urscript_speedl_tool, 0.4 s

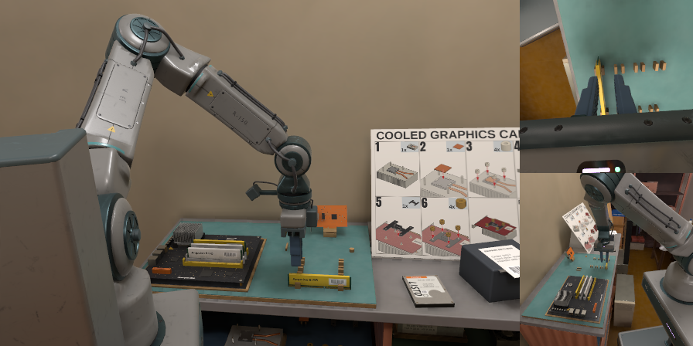R 52 469 836, 0 100 0, 18 0 98, 20. Base. Camera 547, -2 31 95, 100 6 0

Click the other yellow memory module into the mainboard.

speedl(in_tool([-0.097, -0.025, 0.029, 0.00, 0.00, 0.00]), a=5)
rq_move(209)
set_base([0.000, 0.000, 0.000])
